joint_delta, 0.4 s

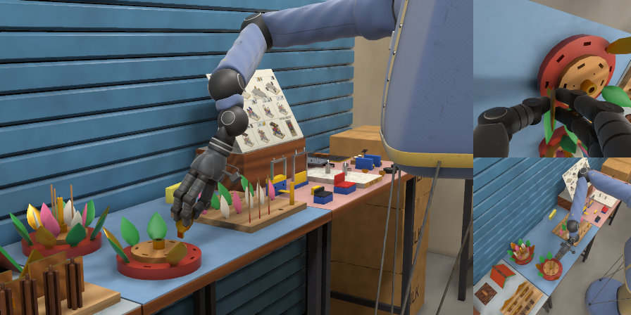R joints 85 41 -112 128 -50 -40 94, 637 -77 73, 41 25 -88, 27 88 38, 1, tips 0 -12 175, 15 12 178, -15 11 177. Torso joints 811. Base. Camera 274 1370 503, 16 -97 -19, -99 -16 -1

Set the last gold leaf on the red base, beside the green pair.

R497500500498505497494499t500511495i500491496m500491496 B500500500
